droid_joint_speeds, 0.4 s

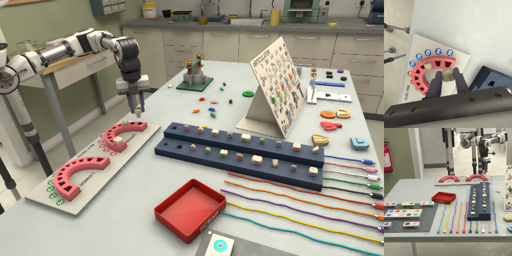R joints -57 99 85 105 -100 -94 22, 725 39 102, -1 1 -100, 94 33 0, 28. Torso joints 620. Base. Camera 1058 -791 531, -13 85 -52, 99 13 -5

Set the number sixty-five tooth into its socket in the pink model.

[-0.02, 0.13, 0.09, 0.00, -0.10, 0.13, -2.00, 1.00, -0.003, 0.000, 0.000, 0.000]
